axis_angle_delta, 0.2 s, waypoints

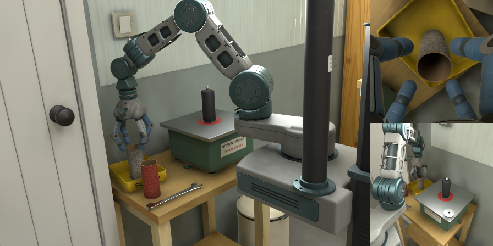R 580 232 136, 0 0 -100, 100 0 0, 68, tips 0 -43 157, 44 0 157, 0 44 158, -44 0 157. Camera -452 820 566, 75 -59 -30, -64 -77 -8

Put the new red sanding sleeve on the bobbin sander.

position: -4.0 1.0 1.6; rotation: -0.62 0.78 0.12 0.2; gripper: 6.7; thumb: 0.0 0.0 0.0; index: 0.0 0.0 0.0; middle: 0.0 0.0 0.0; ring: 0.0 0.0 0.0
